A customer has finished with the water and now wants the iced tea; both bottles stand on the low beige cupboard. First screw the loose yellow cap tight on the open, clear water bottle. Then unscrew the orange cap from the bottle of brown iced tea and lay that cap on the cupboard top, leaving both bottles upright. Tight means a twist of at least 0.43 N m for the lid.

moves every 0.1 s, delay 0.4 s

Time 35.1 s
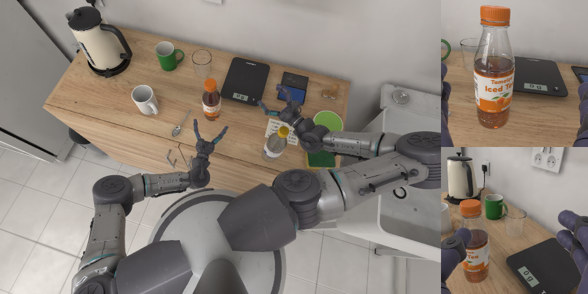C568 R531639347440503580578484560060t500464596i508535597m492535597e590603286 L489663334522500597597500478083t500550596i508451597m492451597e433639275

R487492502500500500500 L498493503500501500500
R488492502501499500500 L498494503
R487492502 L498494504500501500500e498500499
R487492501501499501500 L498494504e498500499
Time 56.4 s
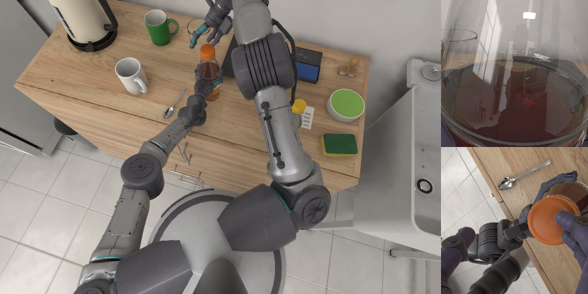C568 R488611365458590492576540552056t500467596i508532597m492537597e512575313 L491644372532500595595499468047t500529595i508473596m492468598e455627283

R502501501500523486500
R502501501501516490500
R501501501501509494500
hold
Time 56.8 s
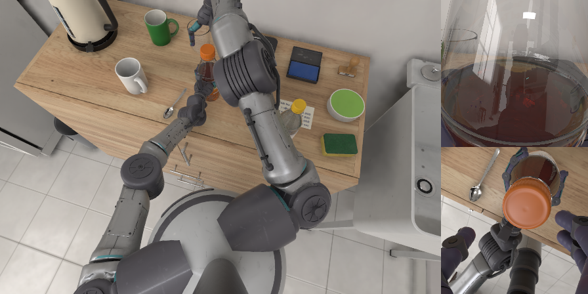C568 R489612366487599498599513507055t500467596i508532597m492533597e506579313 L491644372532500595595499468047t500529595i508473596m492468598e455627283

hold
R500499500500500500500
hold
hold
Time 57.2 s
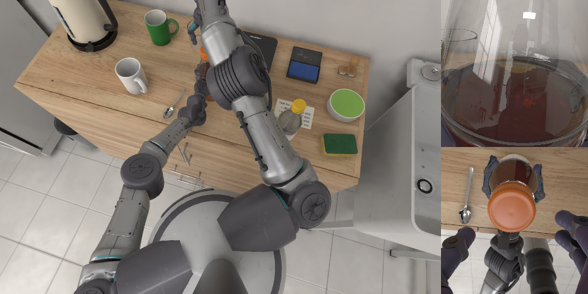C568 R490612366500600500599500486054t500467596i508532597m492533597e505581314 L491644372532500595595499468047t500529595i508473596m492468598e455627283

R499507503i500499500m500499500
R497515504t500502500i500498500m500498500
R498517503t500509500i500493500m500492500
R499514501t500502500i500498500m500498500
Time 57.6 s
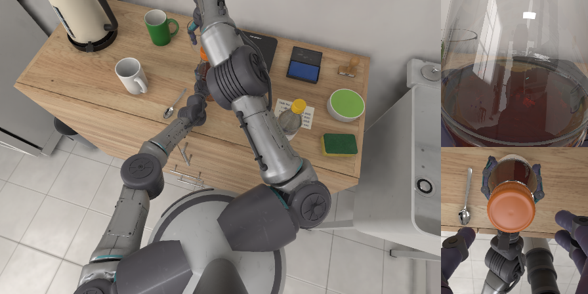C568 R490612366500600500599500486054t500467596i508532597m492533597e505581314 L491644372532500595595499468047t500529595i508473596m492468598e455627283

R500508501t500503500i500496500m500496500
Ri500495500m500495500
R500500500m500495500
Rt500503500i500495500m500495500
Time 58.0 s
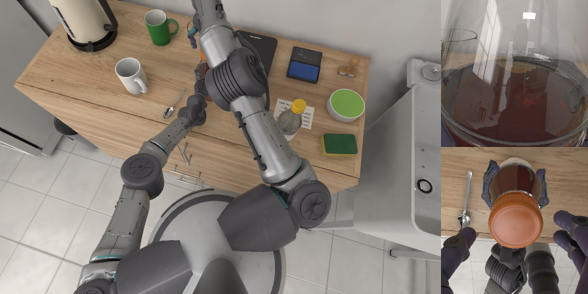C568 R490618367500600500599500486047t500471596i508529597m492529597e504583314 L491644372532500595595499468047t500529595i508473596m492468598e455627283

Rt500504500i500495500m500495500
Rt500505500i500499500m500495500
Rt500505500m500500499
Rt500502499i500498499m500498499
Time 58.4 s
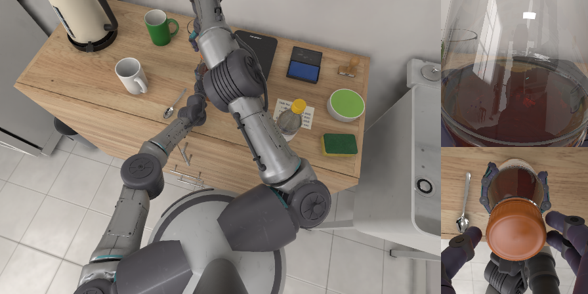C568 R489619367500600500599500486042t500472596i508525597m492525597e504583314 L491644372532500595595499468047t500529595i508473596m492468598e455627283

Rt500518494i500484496m500485496
Rt500532484i500472489m500472490
Rt500538474i500465483m500465483
Ri500467483
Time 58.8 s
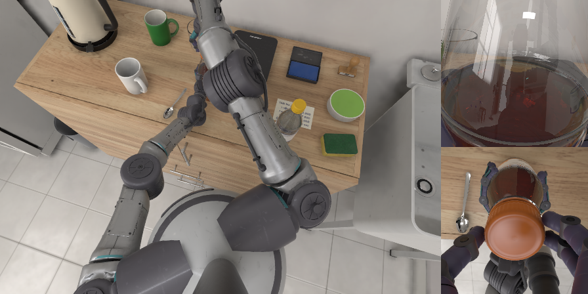C568 R489619367500600500599500486037t500476596i508524597m492524597e504583314 L491644372532500595595499468047t500529595i508473596m492468598e455627283

Rt500537474i500466483m500466483
R500499500500497500500
R500499500500478500500
R500499500500457500500
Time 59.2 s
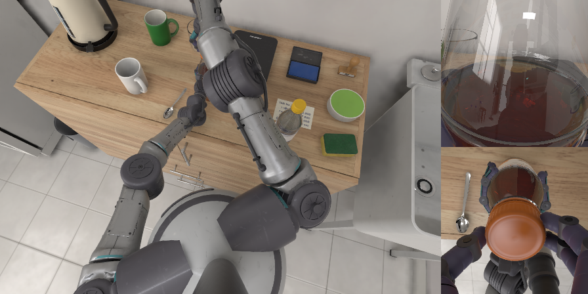C568 R489619367500600500599500486032t500478595i508521596m492522596e504583314 L491644372532500595595499468047t500529595i508473596m492468598e455627283

R500498500500447500500
R500498500500445500500e500500500
R500499500500445500500
R500499500499445500500
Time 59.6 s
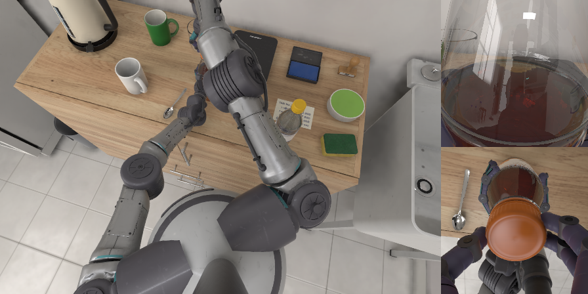C568 R489619367500600500600500509032t500479595i508521596m492522596e504583314 L491644372532500595595499468047t500529595i508473596m492468598e455627283

R500499500499445500500
R500499500500445500500
R500499499500445500500
R500499500500445500500
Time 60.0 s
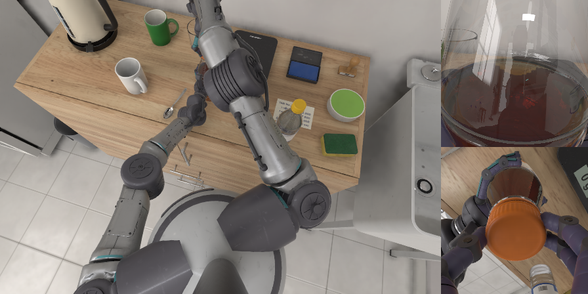C568 R489619367500600501570499572032t500479595i508521596m492522596e504583314 L491644372532500595595499468047t500529595i508473596m492468598e455627283

R500499500499445500500
R500499500499445500500
R500499500500445500500
R500499500500445500500
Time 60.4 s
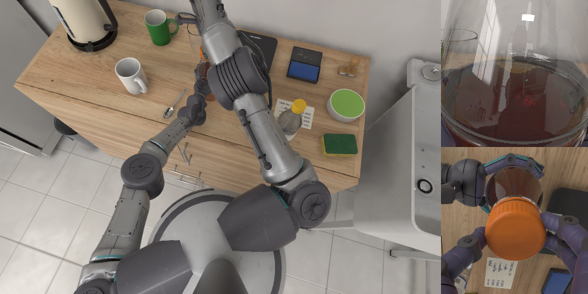C568 R489619367500600500485500599032t500479595i508521596m492522596e506582314 L491644372532500595595499468047t500529595i508473596m492468598e455627283

R500499500500445500500
R500499500500445500500
R500499500500445500500
R500499500500445500500
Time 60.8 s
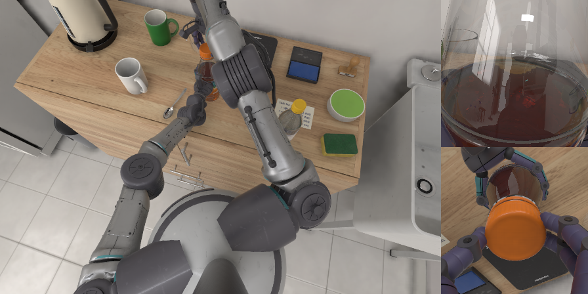C568 R489619367500600500417500556032t500478595i508521596m492521596e507581315 L491644372532500595595499468047t500529595i508473596m492468598e455627283

R500499500500445499500e499500500
R500499499500445499500
R499499499500445500500
R500498500500449500500
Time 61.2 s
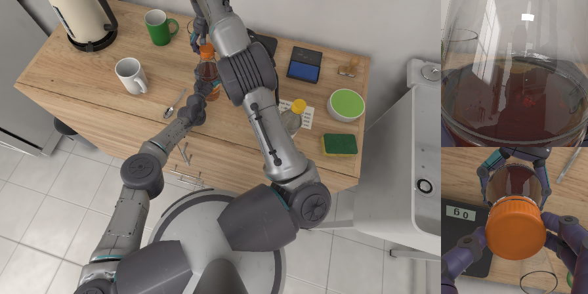C568 R489619367499600500402499478032t500479595i508521596m492521596e509581315 L491644372532500595595499468047t500529595i508473596m492468598e455627283

R500491500500468500500
R500485499
R501483496500498499500
R503485494
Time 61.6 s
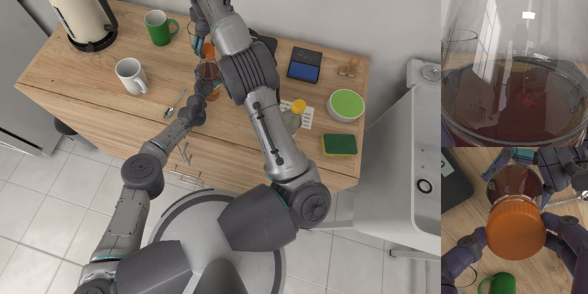C568 R489619367499600500449500414032t500479595i508521596m492521596e510580316 L491644372532500595595499468047t500529595i508473596m492468598e455627283

R502491495
R501496498
R500499500
hold
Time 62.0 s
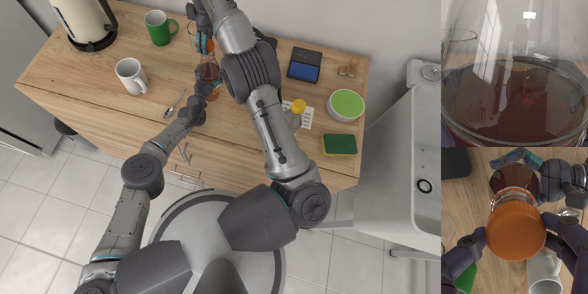C568 R490613366500600500466500406032t500479595i508521596m492522596e510579315 L491644372532500595595499468047t500529595i508473596m492468598e455627283

R502500500
R510500497
R519501493 Lt500470491i500527494m500514501
R528511490500500501500 Lt500489499i500510500m500505501
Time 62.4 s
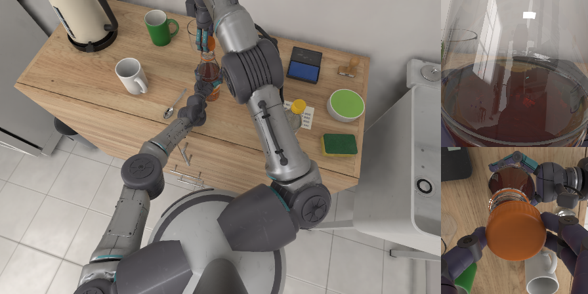C568 R490611366500600500466500406032t500479595i508521596m492522596e511578315 L491644372532500595595499468047t500529595i508473596m492468598e455627283

R534524489 Lt500501500i500500501m500499500
R536535489500500501500
R535541489500500501500e514491496 Li500499500
R529547490e510499502 Lt500498500m500500501
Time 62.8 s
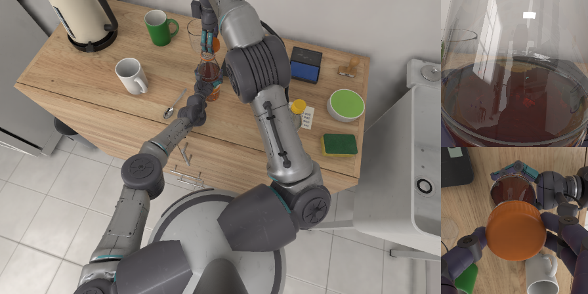C568 R494612364500600500466500406032t500479595i508521596m492522596e513573312 L491644372532500595595499468047t500529595i508473596m492468598e455627283

R522551491e506507509 Lt500499500i500499499m500498500
R514554492500500499500t500537476i500466482m500466482 Lt500505501i500493500m500493501
R509555494 Lt500510501i500486500m500487499
R506551495500500499500 Lt500514500i500482499m500485497
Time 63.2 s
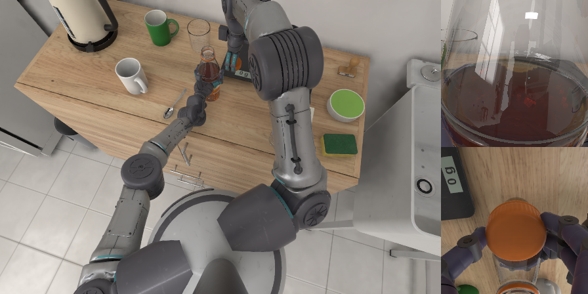C568 R511628359498600501466500406032t500479595i508521596m492522596e521566308 L491644372532500595595499468055t500534595i508470597m492465598e455627283

R504545496499500499500e503523518 Lt500514499i500486499m500488496
R502535497 Lt500508500i500492500m500492497
R501526499
R500517500 Lt500500501i500500501m500499500
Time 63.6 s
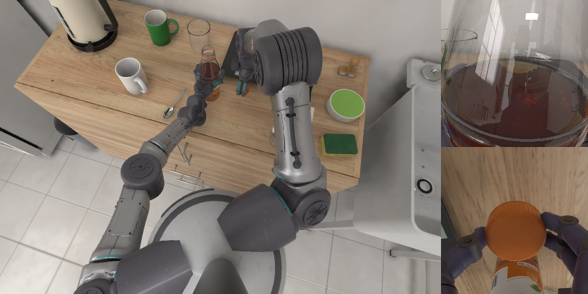C568 R516651356499600500466500406032t500479595i508521596m492521596e522573315 L491644372532500595595499468071t500540596i508461597m492455598e455627283

R500511500t500531485i500473489m500472489 L500500498m500502501
Rt500512497i500490498m500490498 L497500490m500504502
R500501500t500499500i500500501m500500501 L493499481m500505502
Ri500501500m500501500 L489499470t500499500m500505502
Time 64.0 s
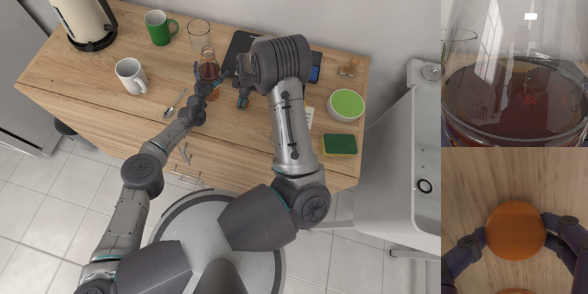C568 R517666355500600500466500406032t500479595i508521596m492521596e522580320 L491644372532500595595499468083t500551595i508449596m492443594e455627283

L487500462
Rt500501500i500500499m500501500 L486500459
Rt500498500i500502500m500502500 L487499460
R500498500t500494500i500507500m500507500 L490500467m500501500
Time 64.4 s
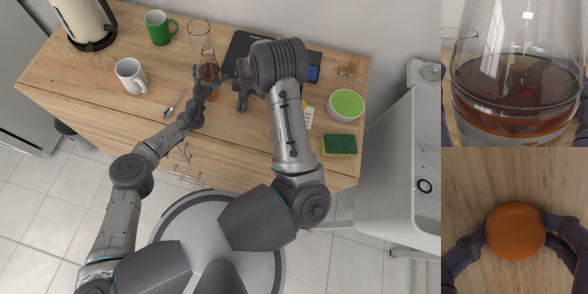C568 R517668355500600500466500406036t500476595i508523597m492523597e522581320 L489644366532500595595499468083t500551596i508450597m492448596e441626283

R500495500t500489500i500511500m500510499 L493500476e484494494
R500487500t500492501i500508500m500507500 L497499487
R501478499501500500500t500499501i500501500m500501500
R503467498506500501500t500499500i500501500m500501500
